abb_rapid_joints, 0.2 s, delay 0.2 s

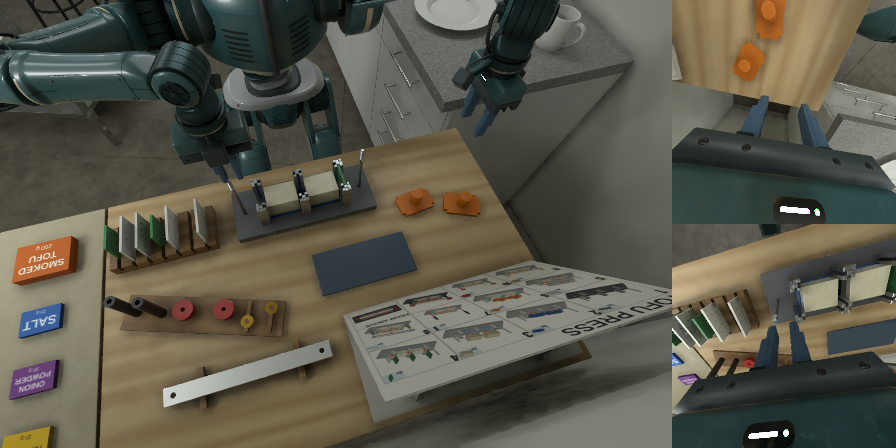R joints 112 40 -94 111 -71 93 -109, 400 -134 177, 1 1 -100, 0 100 1, 17. L joints 129 68 -115 106 -74 98 -53, 410 349 181, 0 1 -100, -100 0 0, 42. Torso joints 392. Base. Camera 794 -44 669, -44 12 -89, 28 96 -1
T_ROB_R: MoveAbsJ [112.2,39.8,-94.2,110.7,-70.8,92.9,-109.0], vmax, fine, tool0;
T_ROB_R: g_MoveTo 16.9;
T_ROB_L: MoveAbsJ [129.0,67.7,-114.8,106.3,-73.6,97.5,-53.4], vmax, fine, tool0;
T_ROB_L: g_MoveTo 42.5;
Set_torso [392.1];
Set_base [0.0,0.0,0.0];

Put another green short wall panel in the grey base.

T_ROB_R: MoveAbsJ [113.1,57.7,-95.8,113.3,-73.7,97.5,-123.9], vmax, fine, tool0;
T_ROB_L: MoveAbsJ [128.9,67.7,-114.9,106.3,-73.7,97.5,-53.4], vmax, fine, tool0;
Set_base [-0.1,0.3,0.0];
